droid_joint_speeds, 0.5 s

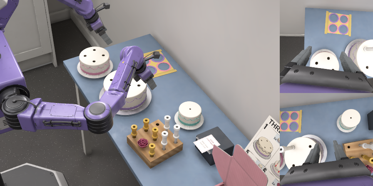R joints 94 41 90 90 50 87 19, 638 -164 187, 43 6 -90, 14 -99 -1, 46. L joints 148 -4 -4 101 33 -25 155, 609 238 184, 46 -7 -88, -15 -99 0, 94. Torso joints 666. Base. Camera -41 -1410 1474, 33 65 -69, 89 -45 1

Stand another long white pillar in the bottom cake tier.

[-0.02, 0.44, -0.03, -0.02, 0.15, -0.14, -0.29, 0.52, 0.00, 0.00, 0.00, 0.00, 0.00, 0.00, 0.00, 0.00, 0.000, 0.000, 0.000, 0.000]
